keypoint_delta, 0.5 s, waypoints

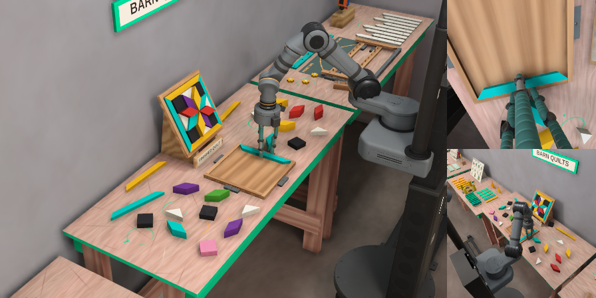R 163 1346 2010, -2 100 -3, -100 -2 2, 43. Base. Camera 1377, 0 55 83, 100 0 0

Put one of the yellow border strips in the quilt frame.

R496466510498501496498500502
